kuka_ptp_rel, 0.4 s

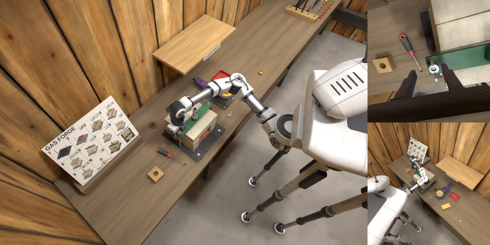R joints 39 101 -84 96 -78 94 78, 757 90 204, 0 1 -100, -34 -94 -1, 56. Torso joints 654. Base. Camera 513 629 1252, 19 -50 -85, -94 -34 -1

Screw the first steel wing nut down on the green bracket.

PTP_REL {A1 -0.36, A2 0.42, A3 0.36, A4 4.03, A5 0.75, A6 -0.55, A7 4.42}
